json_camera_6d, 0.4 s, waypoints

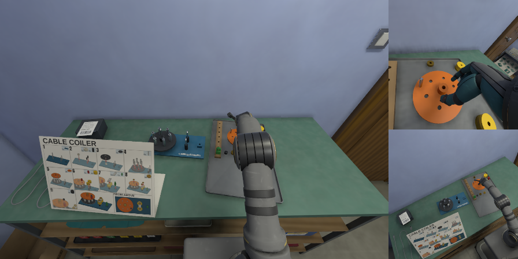R 260 10 879, -18 51 84, 85 -35 39, 26, tips 13 12 105, 13 66 106, 5 36 62. Base. Camera 675, 0 -74 -68
{"arm": {"position": [0.260, 0.010, 0.879], "rotation": [-0.497, -0.786, 0.367, 0.849, -0.355, 0.391], "gripper": 0.026, "thumb": [0.013, 0.012, 0.105], "index": [0.013, 0.066, 0.106], "middle": [0.005, 0.036, 0.062]}, "base": [0.000, 0.000, 0.000]}

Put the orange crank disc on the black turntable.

{"arm": {"position": [0.269, 0.017, 0.884], "rotation": [-0.418, -0.821, 0.388, 0.896, -0.301, 0.326], "gripper": 0.026, "thumb": [0.013, 0.012, 0.105], "index": [0.013, 0.066, 0.106], "middle": [0.005, 0.037, 0.062]}, "base": [0.000, 0.000, 0.000]}
